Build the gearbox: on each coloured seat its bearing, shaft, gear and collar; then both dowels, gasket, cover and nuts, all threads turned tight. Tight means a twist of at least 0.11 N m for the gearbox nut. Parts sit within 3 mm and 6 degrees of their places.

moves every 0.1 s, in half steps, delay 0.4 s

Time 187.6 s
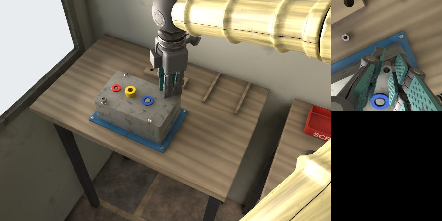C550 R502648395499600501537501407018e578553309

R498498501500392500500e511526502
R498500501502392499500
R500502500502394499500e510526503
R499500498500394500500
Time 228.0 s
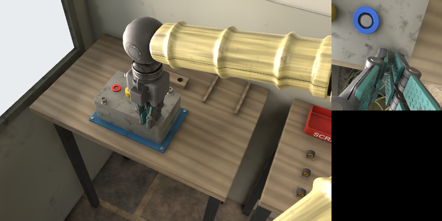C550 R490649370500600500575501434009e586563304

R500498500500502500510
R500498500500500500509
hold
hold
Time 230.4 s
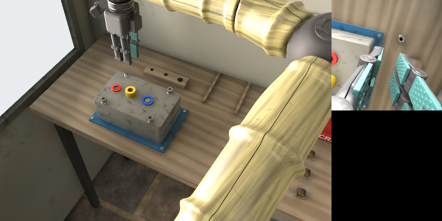C550 R471643423499600499541501591022e559573341

R500526500
R499512498
R499504498
hold
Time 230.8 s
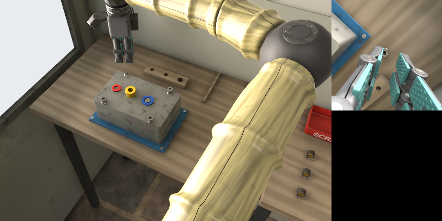C550 R467654432499600500492500600022e553583349

R500500500
R501508497
R502536493499500498500
R502558489499502498500e503524503
R502558493e505528502
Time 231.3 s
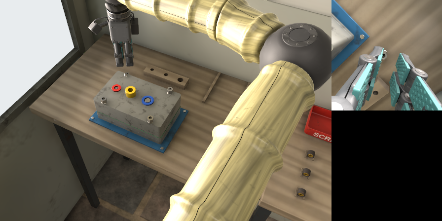C550 R467656432499600500491500600022e553584349

R501542497e501522504
R500524500e501512502
R498514501e499510503
R500508500
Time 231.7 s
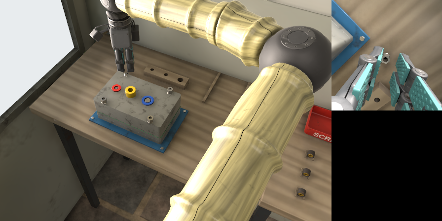C550 R468663431500600500492500600022e553586349

hold
hold
R499498498500500500478
hold
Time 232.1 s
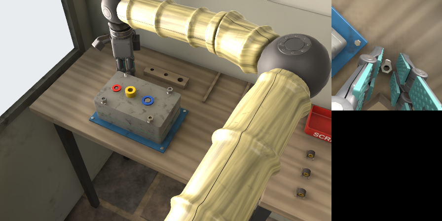C550 R468669431500600500492500600022e553590350

hold
hold
hold
hold
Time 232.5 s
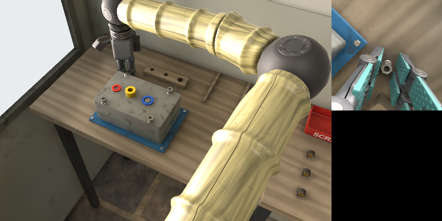C550 R468670431500600500492500600010e554590350

R498484501500496500500
R498464501500488500500
R499442498500460500500e502480495
R501430496500428500500e506478492
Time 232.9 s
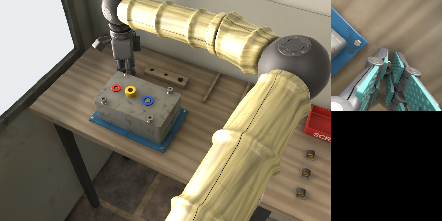C550 R468669431500600500492500600009e554590350

R502420489500410500500e509476489
R502418482498402501500e512476485
R502420468498400501500e517478482
R505430454500400500500e526482476
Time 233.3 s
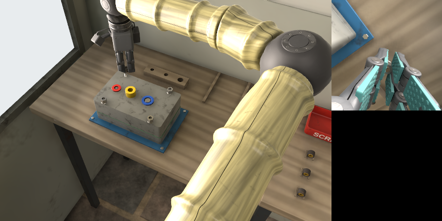C550 R468659430500600500464500593009e554586348

R509452440499402498500e535492471
R510474431498408501500e537500471
R507496441498426501500e533506474
R505508458498446501500e522510484
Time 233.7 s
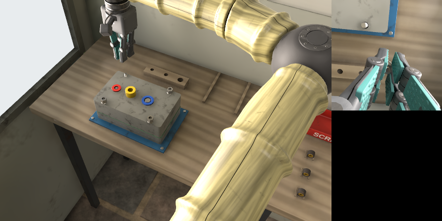C550 R469644425500600500415500553009e557582345

R503518478497470499500e511512494
R500522494
R500514500
hold
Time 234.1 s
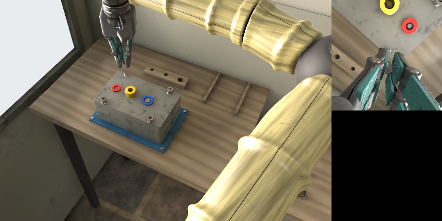C550 R471639412500600501400500494009e565581339

hold
hold
R498510501500492500500
R497518499500484500500
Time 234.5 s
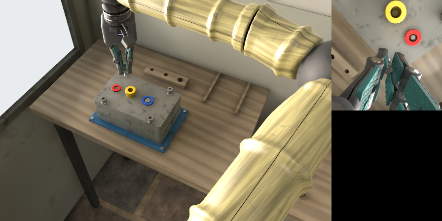C550 R471643411501600500401501486009e566583338

R497518499500488500500
R500512500501492502500
R500510500501478502500e503516501
R499510498500460500500e503516501
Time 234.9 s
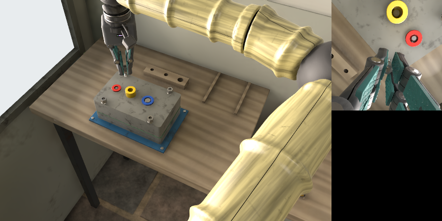C550 R471644410501600500402501482009e566583338

R499512498500448500500e501512502
R500510500500452500500e501510502
R500506500500508500500e502502499
R500506500500568500500e498496501
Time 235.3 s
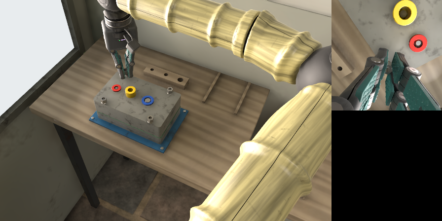C550 R471647410500600500407500464009e567586339

R500506500500598500500
R500506500502606499500e496486499
R498506501501608497500e496492501
R500504500500608500500
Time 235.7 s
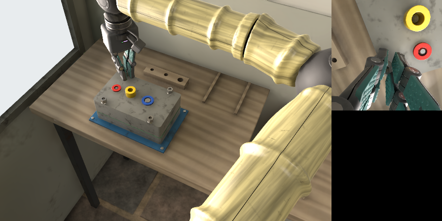C550 R471648410500600500409500460009e567587339

R500504500500608500500e497486499
R500504500500608500500
R500504500500606500500e496484499
R498504501499608498500e496486499
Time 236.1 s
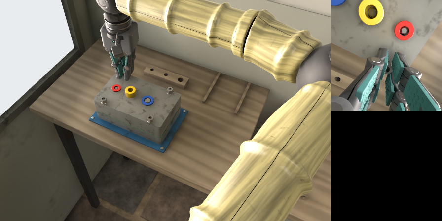C550 R471648410500600500406500534009e566584338

R498504501500608500500
R500504500502608499500e497482497
R500504500501606497500
R500504500500606500500e494482500
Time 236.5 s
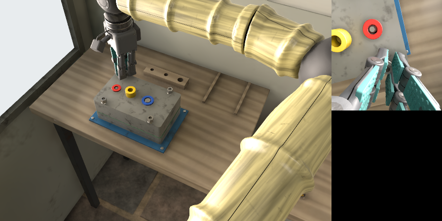C550 R471648410500600500457500590009e566581338

R498504501500608500500e494484500
R498504501500608500500e495482498
R500504500500608500500e493480498
R500504500500606500500e493480498
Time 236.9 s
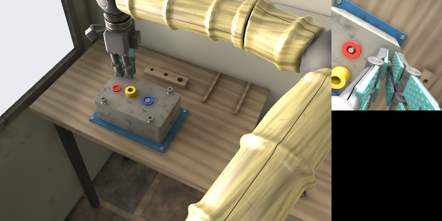C550 R471648410500600500533500594009e565576337

R500504500500606500500e491480499
R500504500500606500500e491480499
R500504500502608499500
R500504500501608497500e489474498
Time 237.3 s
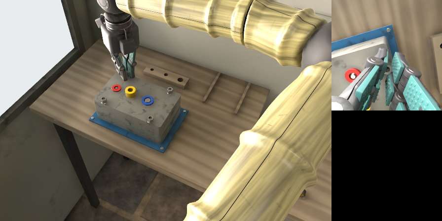C550 R471648410500600500590500543009e564572337

R500504500499608498500
R500504500500606500500e489476498
R500504500502606499500e489474498
R500504500502606499500e487474498
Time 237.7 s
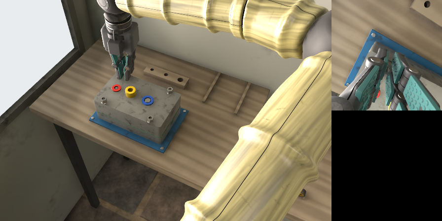C550 R471648410500600501594500467009e562567336

R500504500500606500500
R500504500500606500500e482466496
R500504500500586500500e488476496
R500504500500546500500
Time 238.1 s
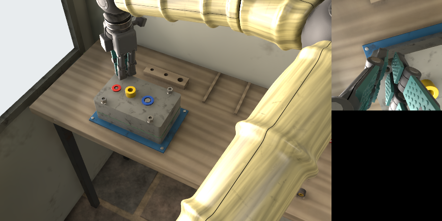C550 R471648410500600501544501410009e560562335

hold
hold
R500504500499500498510
R500504500499500498509
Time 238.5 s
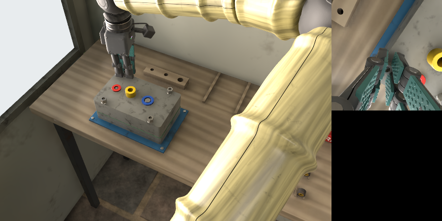C550 R471648410500600500479500402009e557555334

hold
hold
R497498499501496502500
R497498499500460500500e511516501
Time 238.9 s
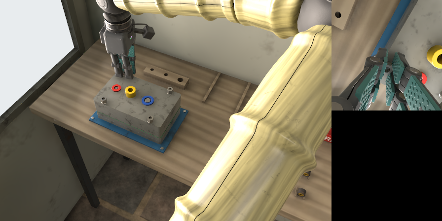C550 R471648410501600500477500403016e556554334

R500500500500420500500
R500500500500398500500e518534504
R498498501500394500500
R500500500500394500500e515534506
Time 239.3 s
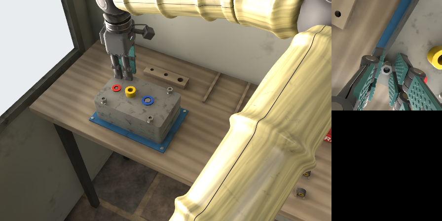C550 R471649410500600500481500402018e556555335

R500500500498394501500
R500502500498392501500e512530504
R498500501500394500500e510530505
R497500499500394500500e510530505
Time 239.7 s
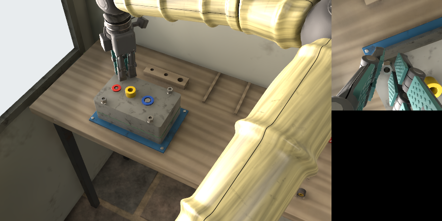C550 R471648410500600501552501415018e559561335

R499500498500394500500
R500500500500394500500e508524504
R500500500500392500500e508526504
R500502500499394498500e506526504
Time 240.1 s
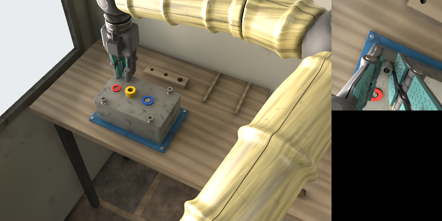C550 R471648410500600500597500478018e562567336

R500500500499394498500
R497498499498394501500e505520502
R498498501498394501500e506524504
R500502500500394500500
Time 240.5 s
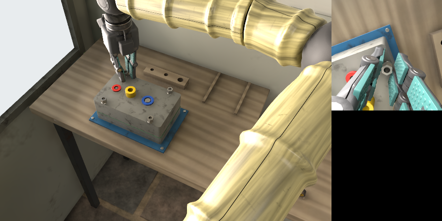C550 R471649410500600501579500562018e564574337

R500500500500394500500e503518503
R497498499500396500500e505522502
R498500501500396500500
R500502500500398500500e501518504
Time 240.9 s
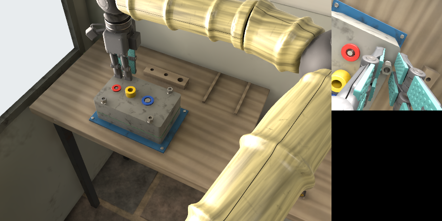C550 R471648410500600500521500598018e565577338

R499500498500398500500
R500500500498398501500e501518504
R500498500498398501500e501518504
R500500500500398500500e501520504
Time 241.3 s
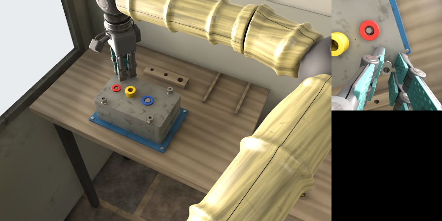C550 R471649410500600500439500579018e566581338

R500500500500398500500
R499500498500408500482e501512502
R498500501500444500500
hold
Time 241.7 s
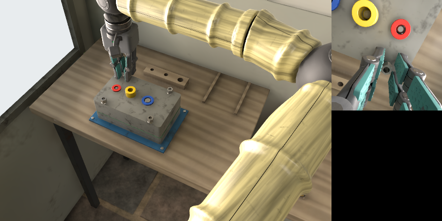C550 R471648410500600500401500515018e566585339

R500500500500498500500
R500500500500510500500
R500500500500548500500e498496501
R500500500502586499500
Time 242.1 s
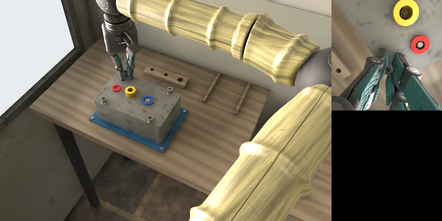C550 R471649410500600500404500472009e567587339

R500500500502602499500e497486499
R498498501500604500500
R500498500500604500500e497486499
R500498500502604499500
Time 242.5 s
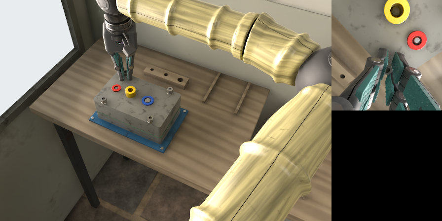C550 R471649410500600500400500495009e567586339

R500498500502606499500e499484496
R498498501502606499500e496486499
R498498501500604500500
R498498501500604500500e495478498
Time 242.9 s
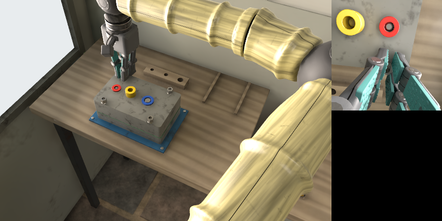C550 R471649410500600500425500566009e566583338

R500498500501606497500e497482497
R500498500501604497500
R500498500502604499500e493480498
R498498501502604499500
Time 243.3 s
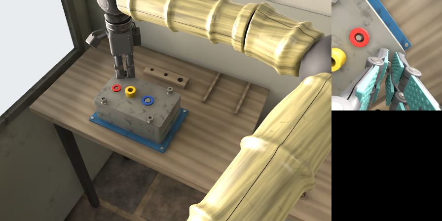C550 R471649410500600500493500600009e565579338

R500498500500604500500e493480498
R500498500500606500500e493480498
R500498500502606499500e493478498
R500498500502604499500e491476499
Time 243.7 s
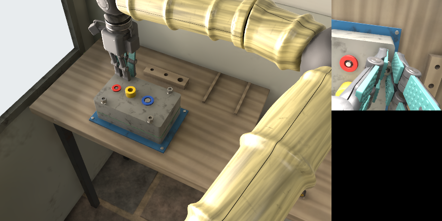C550 R471649410500600500566500575009e565575337

R500498500500604500500e490476497
R500498500500604500500e490476497
R500498500502606499500e489474498
R500498500502606499500
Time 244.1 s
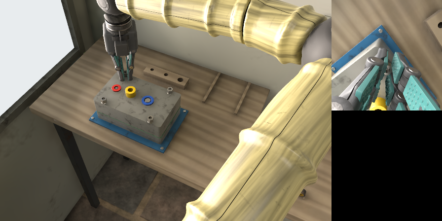C550 R471649410500600500600500507009e563571337

R500498500502596499500e488472496
R500498500499556498500
R500498500499520498500
hold
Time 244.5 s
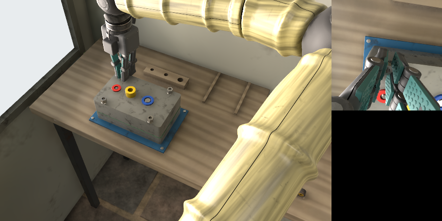C550 R471649410500600500576500435009e561566336

hold
R500498500500500500510
R500498500500500500509
hold
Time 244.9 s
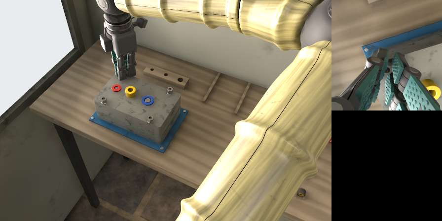C550 R471649410500600500549500413009e560562335

hold
R497500499500488500500
R497500499500450500500e505514502
R500500500500414500500e510526505
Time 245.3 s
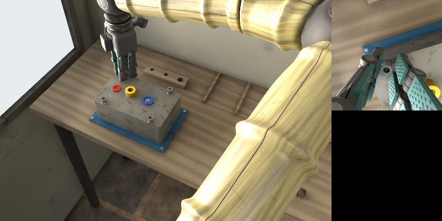C550 R471649410500600500549500413019e560562335

R502500499500396500500e512530504
R500500500500392500500e510530505
R497500499500394500500
R498500501500394500500e508524504
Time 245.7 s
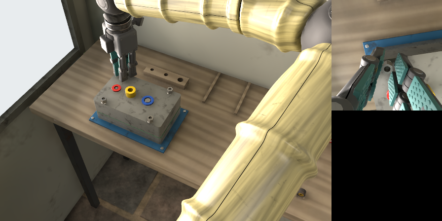C550 R471649410500600500575500434018e561564336

R498498501500394500500e508526504
R500500500499396498500e508526504
R500500500500398500500
R500500500500398500500e507520502
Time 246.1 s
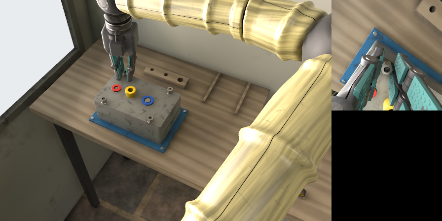C550 R471649410500600500600500497018e562569336

R499500498500398500500
R499502498497398499500e504522505
R498500501499398498500
R498500501500398500500e503520503
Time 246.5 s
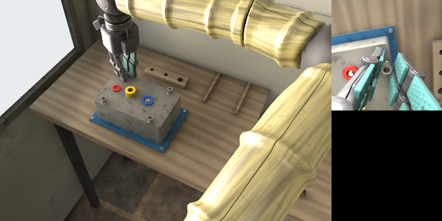C550 R471648410500600501566500575018e564575337

R498498501500398500500e505522502
R500500500498398501500
R500500500498398501500e501516504
R499500498500396500500e503522503
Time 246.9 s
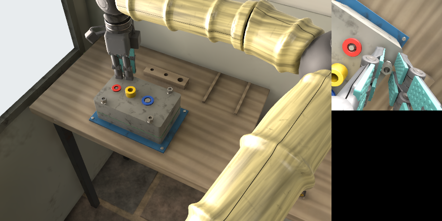C550 R471649410501600500506500600018e565578338

R500500500500398500500
R500500500500398500500e503514501
R498498501500398500500e504516501
R499500498500416500482
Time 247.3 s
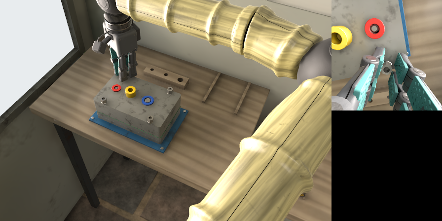C550 R471648410500600500436500576018e566582338

R500500500500456500500
hold
hold
R500500500500520500500e500502500
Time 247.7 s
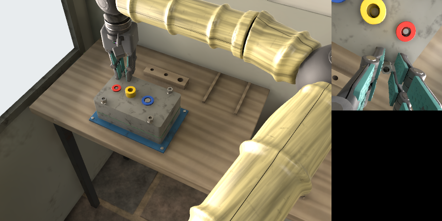C550 R471648410500600500401500512017e566585338

R500500500500560500500e498496501
R500500500500592500500e499490498
R500500500500604500500e497486499
R500500500500606500500e496486499
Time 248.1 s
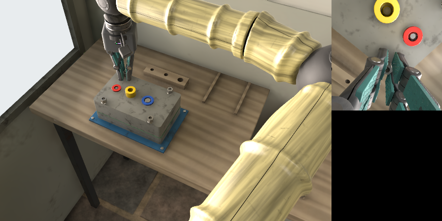C550 R471649410500600500400500502009e567585338

R500500500500606500500
R500500500502606499500e494484500
R498498501502604499500
R500498500500604500500e496484499
